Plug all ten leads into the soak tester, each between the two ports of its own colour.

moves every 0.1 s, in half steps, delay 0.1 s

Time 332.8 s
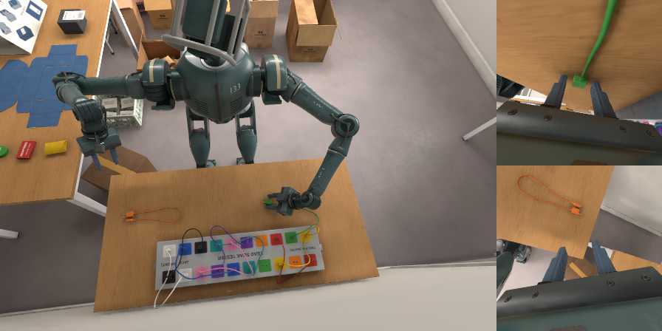C565 R384700334491593463426469441043e342679404 L530759319435574517474500403041e595687371

L500506500500500498460
hold
hold
hold
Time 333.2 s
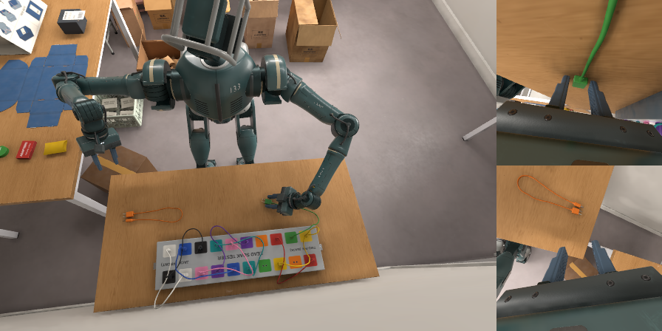C565 R384700335491593463426469441043e342679404 L530759319435574517474500403029e596687371

hold
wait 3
L500498500
L500486498
L498468498493502497500
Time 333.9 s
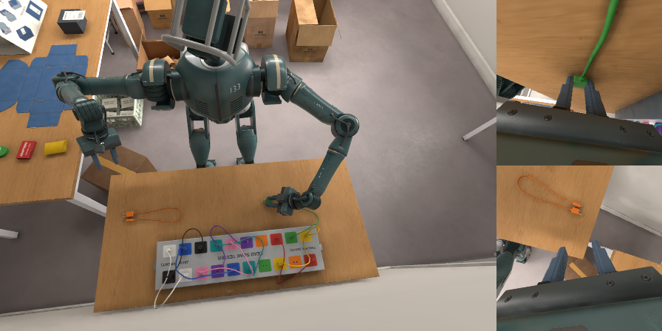C565 R384700334491593463426469441043e342679404 L530759319435574517474500403021e596687372

L499456496487506495500
L500452490478510492500
L497452486471512490500
L496456480470512486500e508464507
